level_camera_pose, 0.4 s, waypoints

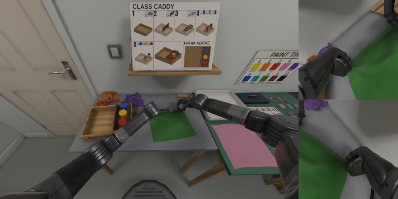R 233 598 502, -1 100 3, -28 -3 96, 0, tips 16 41 122, 23 56 124, 6 55 124, -10 43 56, -22 42 51. L 21 597 455, 0 100 4, 5 4 -100, 0, tips 16 -42 122, 23 -56 124, 6 -55 124, -11 -43 56, -22 -42 51. Base. Head 0 42. Camera 612, 0 70 72, 100 0 0
R558649375499600503472497596000t500500500i500500500m500500500r500500500l500500500 L505649364500600504505504400000t500500500i500500500m500500500r500500500l500500500 B500500500 E500500

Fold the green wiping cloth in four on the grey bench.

R559645373498600506471494596000t500503499i500498499m500499499l500499500 L505645361499600506505506400000t500497499i500501500m500501500l501501500
